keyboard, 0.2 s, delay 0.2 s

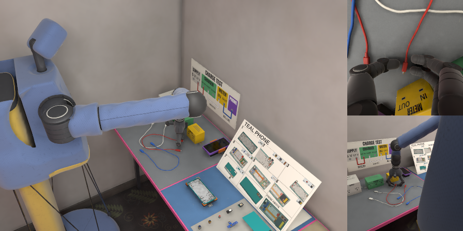R 35 1443 1590, 0 100 4, 11 -4 99, 23, tips 0 -23 159, 15 22 160, -15 22 160. Camera 1447, 0 62 79, 100 0 0

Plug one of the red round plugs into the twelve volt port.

> x10 thumb 0 4 0 index 0 -3 0 middle 0 -3 0
